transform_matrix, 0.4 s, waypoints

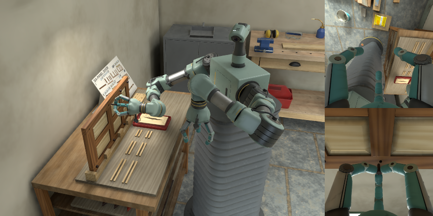R 607 -243 1136, 82 -57 -2, 50 71 50, 10, tips 0 -13 131, 11 6 131, -11 6 132. L 372 292 1235, 0 0 -100, 100 0 0, 80, tips 0 48 146, 41 -24 147, -41 -24 147. Base. Camera 823 1202 2012, -27 -80 -53, -94 33 -3
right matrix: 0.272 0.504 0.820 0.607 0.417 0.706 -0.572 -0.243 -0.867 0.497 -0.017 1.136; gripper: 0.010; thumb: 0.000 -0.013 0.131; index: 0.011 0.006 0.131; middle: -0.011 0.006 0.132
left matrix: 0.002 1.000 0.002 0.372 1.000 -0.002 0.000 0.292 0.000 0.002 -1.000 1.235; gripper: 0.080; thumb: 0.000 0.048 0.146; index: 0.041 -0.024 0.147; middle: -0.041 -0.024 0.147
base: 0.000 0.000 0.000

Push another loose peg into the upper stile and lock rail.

right matrix: 0.285 0.490 0.824 0.613 0.409 0.715 -0.567 -0.238 -0.867 0.499 0.003 1.142; gripper: 0.000; thumb: 0.000 -0.008 0.128; index: 0.004 0.003 0.127; middle: -0.004 0.002 0.127
left thumb: 0.000 0.047 0.147; index: 0.042 -0.024 0.147
